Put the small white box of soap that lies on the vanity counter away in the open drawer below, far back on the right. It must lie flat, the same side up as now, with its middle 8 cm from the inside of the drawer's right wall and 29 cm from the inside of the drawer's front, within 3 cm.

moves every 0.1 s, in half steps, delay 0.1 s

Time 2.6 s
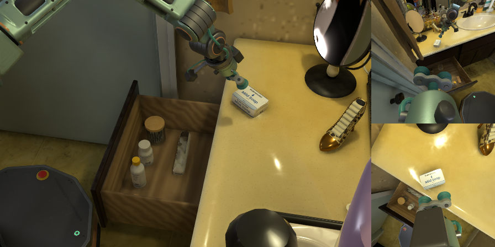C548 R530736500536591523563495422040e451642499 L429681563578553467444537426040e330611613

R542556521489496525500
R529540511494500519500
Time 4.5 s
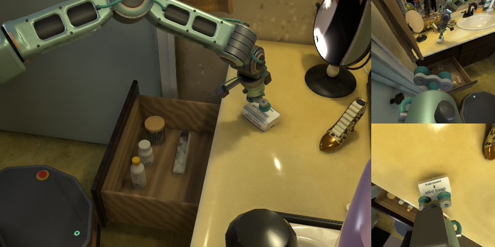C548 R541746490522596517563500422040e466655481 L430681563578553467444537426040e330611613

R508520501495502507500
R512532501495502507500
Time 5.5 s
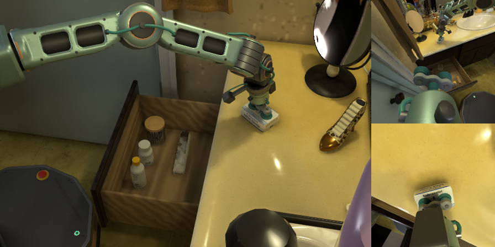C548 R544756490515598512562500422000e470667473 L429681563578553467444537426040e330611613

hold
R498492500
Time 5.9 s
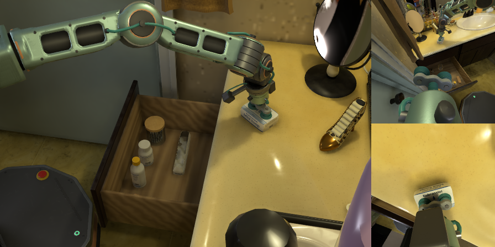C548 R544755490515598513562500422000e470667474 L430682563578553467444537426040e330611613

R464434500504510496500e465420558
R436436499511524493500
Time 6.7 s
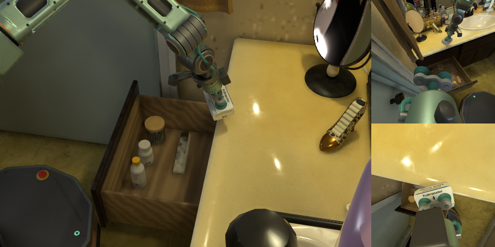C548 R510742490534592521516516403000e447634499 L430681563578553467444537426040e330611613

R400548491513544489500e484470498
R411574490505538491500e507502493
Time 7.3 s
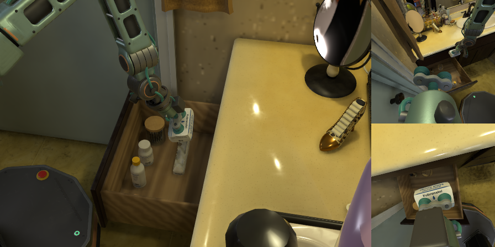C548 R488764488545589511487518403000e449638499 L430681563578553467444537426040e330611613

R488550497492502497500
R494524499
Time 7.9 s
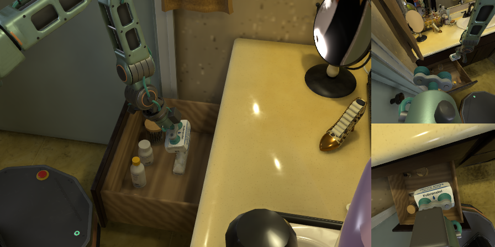C548 R486773487545589506485514402000e450648501 L430681563578553467444537426040e330611613

R500500500
hold
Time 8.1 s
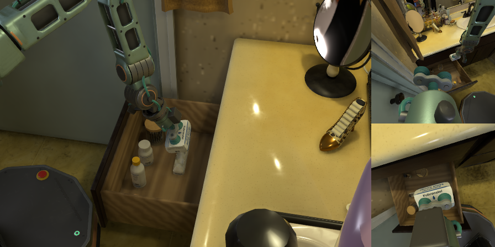C548 R486773487546589506485514402000e450648501 L430681563578553467444537426040e330611613

R500508500e500508500 L500508500e500508500
R500520498e500520500 L500520500e500522500
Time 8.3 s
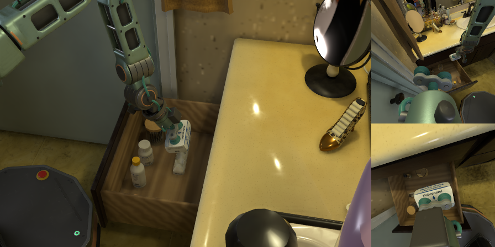C548 R486773487546589506485514402000e450649502 L430682563578553467444537426040e330611613

R500534498e498536504 L500534498e500534500
R500546500e498548504 L502546500e504544500
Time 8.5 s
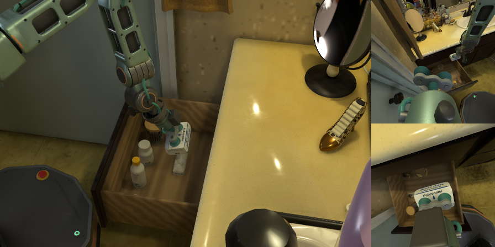C548 R486776487546589506485514402000e451651501 L430685563578553467444537426040e330613613

R500552500e500554504 L502552500e506548503
R500546500e498548504 L500548500e502544502
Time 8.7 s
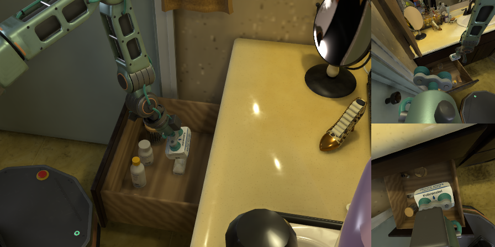C548 R486783487546589506485514402000e451658501 L430691563578553467444537426040e331621613

R500540500e498542504 L500542498e500542500
R500540500e498542504 L500540500e500542500
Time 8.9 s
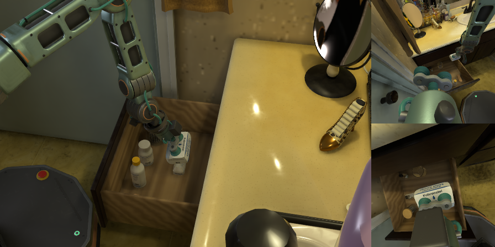C548 R486787487546589506485514402000e451661501 L430695563578553467444537426040e331623613

R500540498e498544504 L500542500e500542500
R502542498e498544504 L500542500e500542500
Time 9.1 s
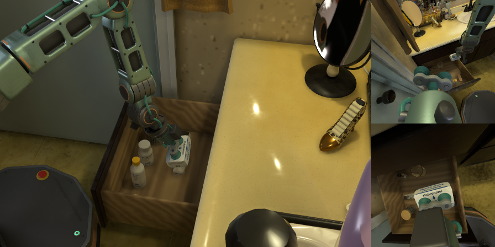C548 R486791487546589506485514402000e451665501 L430700563578553467444537426040e331627613

R502538500e498540502 L500538500e498540500
R500538500e498540502 L500538500e498540500
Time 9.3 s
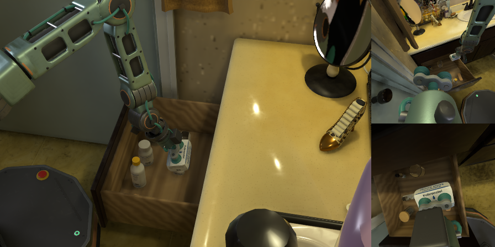C548 R486796487546589506485514402000e451670501 L430704563578553467444537426040e331632613

R500538500e496540504 L500538500e500540498
R500536500e496538504 L500536500e498538498
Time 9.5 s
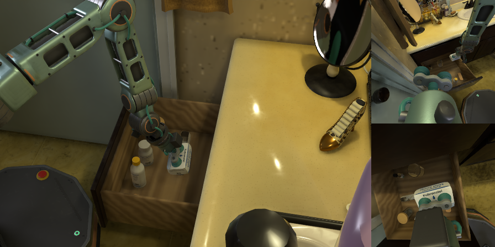C548 R486800487546589506485514402000e451674501 L430708563578553467444537426040e331636613

R500524500e494526503 L500524500e494530495
Re496512504 L500510498e494516497
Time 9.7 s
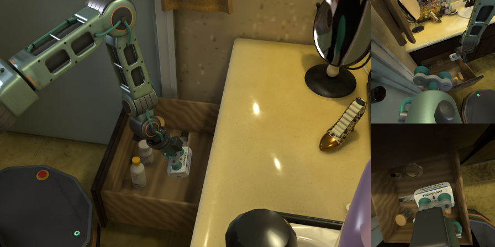C548 R486804487546589506485514402000e451678501 L430712563578553467444537426040e331641613

hold
hold
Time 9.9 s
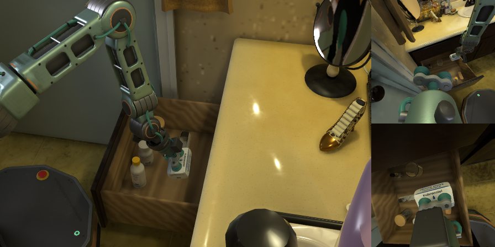C548 R486804487546589506485514402000e450679501 L430713563578553467444537426040e330643613

hold
hold
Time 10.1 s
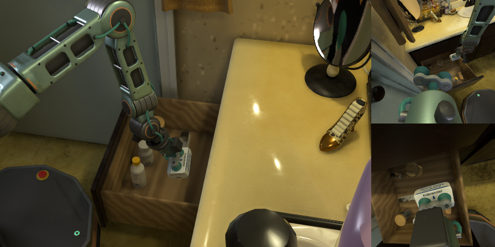C548 R486804487546589506485514402000e450679501 L430713563578553467444537426040e330643613

R508522497498500500500
R519546496497500506500
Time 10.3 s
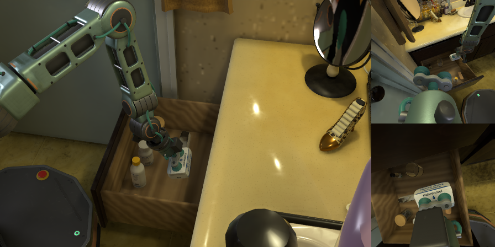C548 R486806487546589505485514402000e451681501 L429713563578553467444537426040e330643613

R527572495495502509500
R533586494494502513500
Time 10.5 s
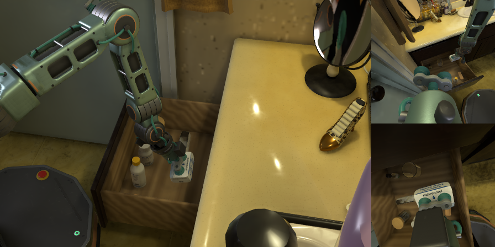C548 R489813487542591504484511402000e454687499 L430713563578553467444537426040e330643613

R535596492494502515500
R537600492494500515500e523596470 L500500500
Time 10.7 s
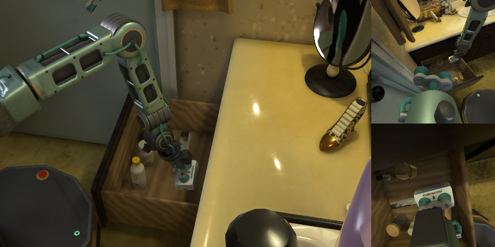C548 R493824486536593501483508402000e458696496 L430713563578553467444537426040e330643613

R539604492494500515500e516606470
R537602494494502513500e510606463
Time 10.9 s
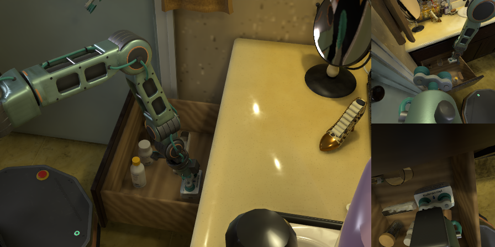C548 R497835485529596499483505402000e460708492 L430713563578553467444537426040e330643613

R533590496495502511500e502600464
R527580497497500508500e496594465
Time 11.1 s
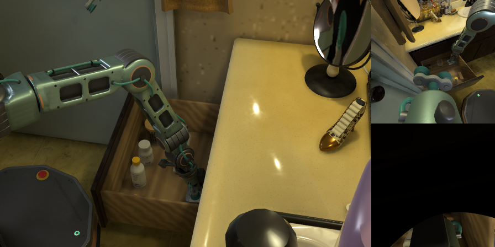C548 R500843484525597497482502402000e460714490 L430713563578553467444537426040e330643613

R518564500500500504500e491578469
R510548499e491560477
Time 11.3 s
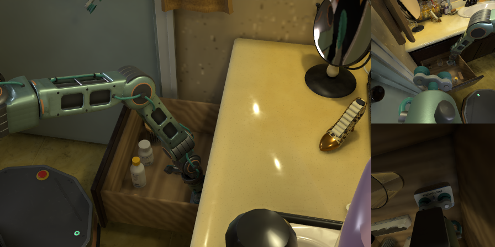C548 R503853483521598496482500402000e460728484 L430713563578553467444537426040e330643613

R506532501500500498500e492540485
R504520500e495528491
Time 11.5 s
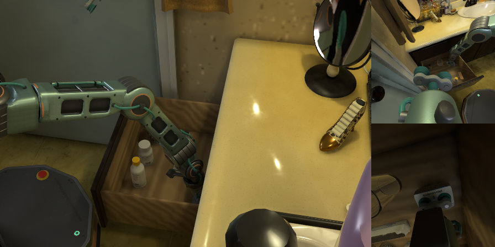C548 R503856483521598496482500402000e459731483 L430713563578553467444537426040e330642613

R504508502e496512498
Re498504502
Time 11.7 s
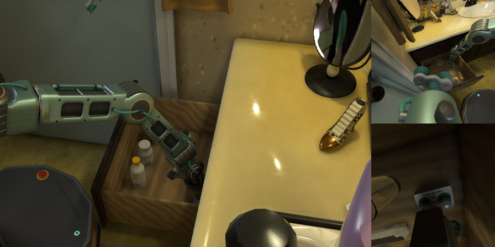C548 R504858483521598496482500402000e458734481 L430713563578553467444537426040e330643613

hold
hold
R500502500
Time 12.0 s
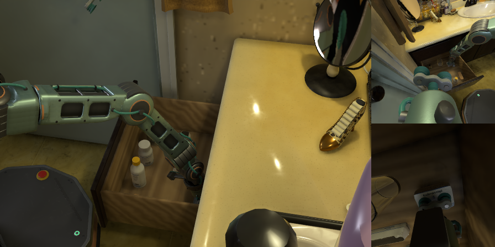C548 R504858483521598497482501402000e458734481 L430713563578553467444537426040e330643613

R500504500
R500506500
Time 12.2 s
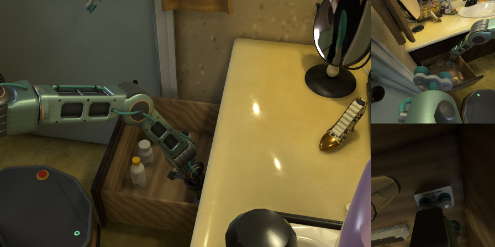C548 R504858483521598497482501402000e458734481 L430713563578553467444537426040e330643613

R500506500
R500508500
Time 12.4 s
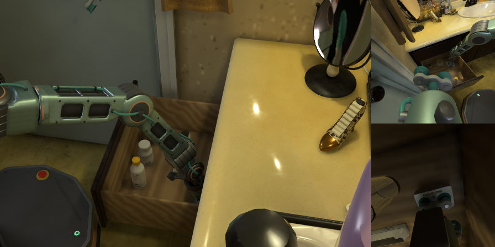C548 R504859483521598496482500402000e458735481 L430713563578553467444537426040e330643613

R500508500
R500500500
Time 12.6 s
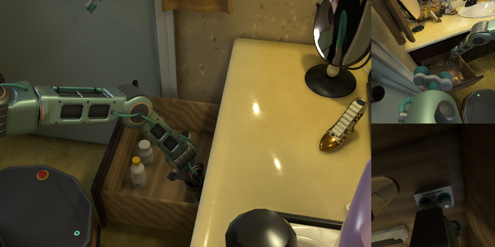C548 R504859483521598496482500402000e458736481 L430713563578553467444537426040e330643613

hold
hold
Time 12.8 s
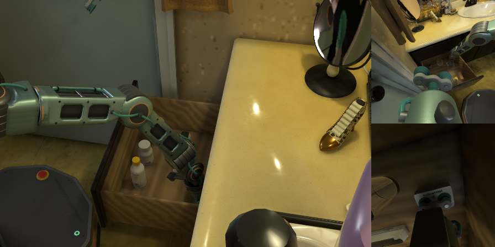C548 R504859483521598496482500402000e458736481 L430713563578553467444537426040e330643613

hold
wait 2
R500500500500500500530
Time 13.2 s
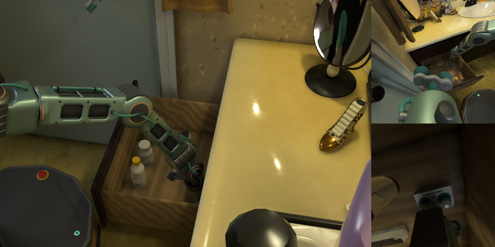C548 R504859483521598496482500402000e458736481 L430713563578553467444537426040e330643613

hold
hold
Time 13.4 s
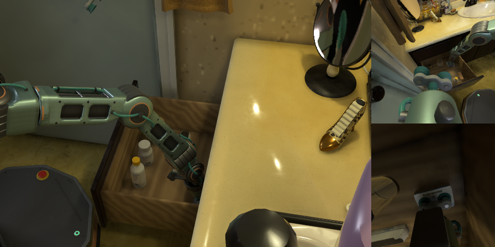C548 R504859483520598497482500402000e458736480 L430713563578553467444537426040e330643613

hold
hold
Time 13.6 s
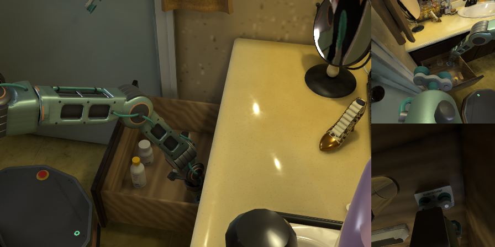C548 R504859483521598497482500402040e458736480 L430713563578553467444537426040e330643613

R500498500
R500494500
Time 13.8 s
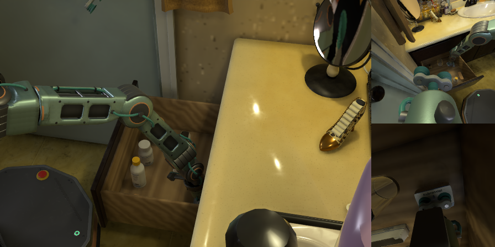C548 R504859483521598496482500402040e458736481 L430713563578553467444537426040e330643613

R496484500
R490470499
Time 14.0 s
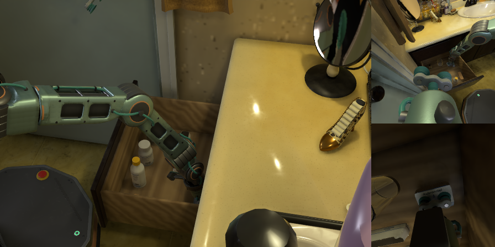C548 R503857483521598497482501402040e458734482 L430713563578553467444537426040e330643613

R484448502498500498500
R473428503497500494500
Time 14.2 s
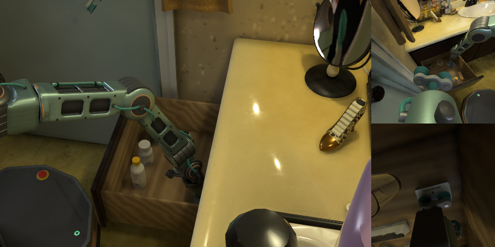C548 R502854483521598497482501402040e459731483 L430713563578553467444537426040e330643613

R463414504497500490500
R455410505498500486500
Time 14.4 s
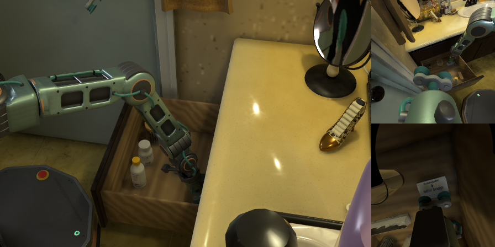C548 R499846484524597496482500402040e460722487 L430713563578553467444537426040e330643613

R453408507498500484500
R453408507500500482500
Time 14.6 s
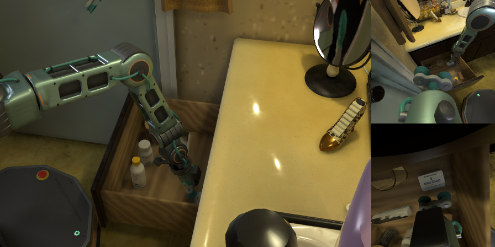C548 R494836485530595495482501402040e459711493 L430713563578553467444537426040e330643613

R459406507504498482500e467414543
R463404506506498485500
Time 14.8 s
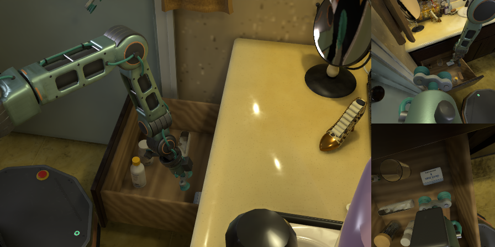C548 R489826486536593496482503402040e456701498 L430713563578553467444537426040e330643613

R470410503508498487500
R475420503508498487500e483428504
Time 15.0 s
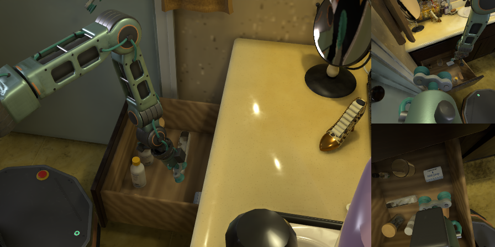C548 R485816487541591499483506402040e453692501 L430713563578553467444537426040e330643613

R482438502507498491500e500442486
R486456502505500493500e502456486
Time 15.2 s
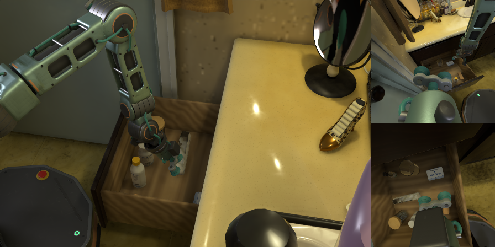C548 R483807487546589502485510402040e451684502 L430713563578553467444537426040e330643613

R494476503504500496500e499476494
R498490502e496492502
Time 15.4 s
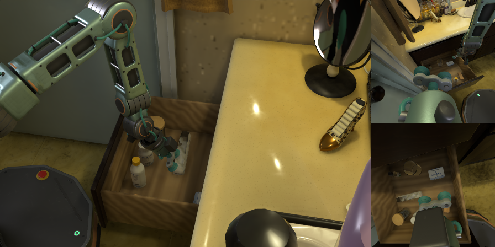C548 R482803487548588503485512402040e451679500 L430713563578553467444537426040e330643613

R500498500500500500500e500498500
hold
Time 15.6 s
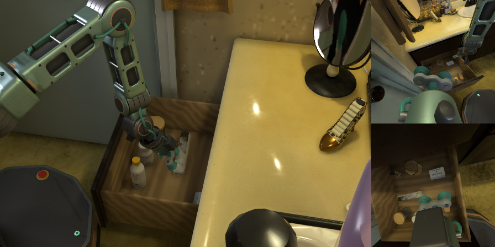C548 R482803487548588504485513402040e451677500 L430713563578553467444537426040e330643613

R500502500
hold
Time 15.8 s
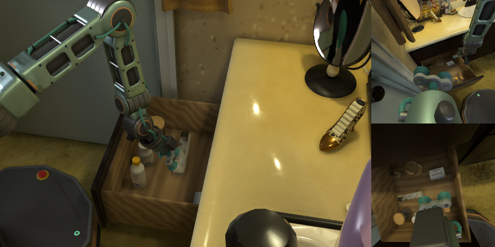C548 R482803487548588504485513402040e451677500 L430713563578553467444537426040e330643613

hold
hold
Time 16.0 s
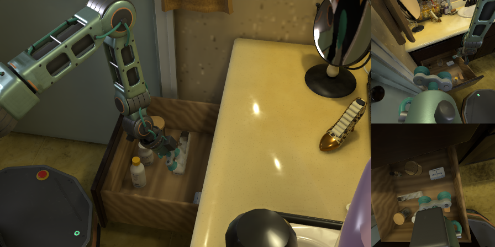C548 R482803487548588504485513402040e451678500 L430713563578553467444537426040e330643613

hold
hold
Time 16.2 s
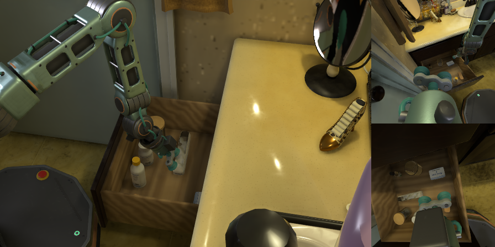C548 R482803487548588504485513402040e451678500 L430713563578553467444537426040e330643613

hold
hold
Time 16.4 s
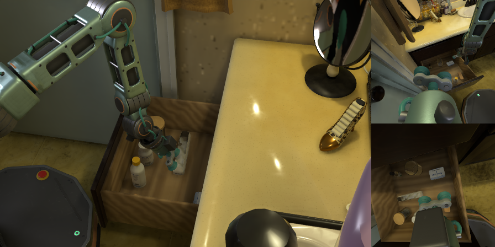C548 R482803487548588504485513402040e451678500 L430713563578553467444537426040e330643613

done
